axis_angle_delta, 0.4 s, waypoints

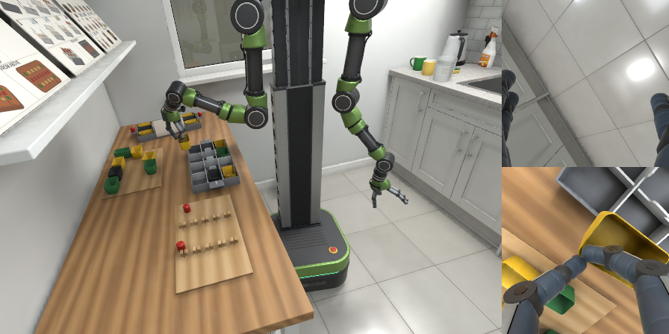R -17 -603 1004, -5 -2 -100, 60 80 -4, 12, tips 0 -7 145, 12 5 143, -12 37 147. L 195 382 596, 29 41 -87, -50 -71 -50, 126, tips 0 75 145, 12 -74 147, -12 -74 147. Base. Camera 1204 -315 1539, -85 3 -53, 10 99 -10

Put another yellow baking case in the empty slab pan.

right position: 1.8 10.3 -1.9; rotation: 0.41 0.91 -0.10 1.0; gripper: 0.8; thumb: 0.0 0.2 -0.1; index: 0.0 -0.3 -0.2; middle: 0.0 0.0 0.0
left position: 0.0 0.0 0.0
base: 0.0 0.0 0.0
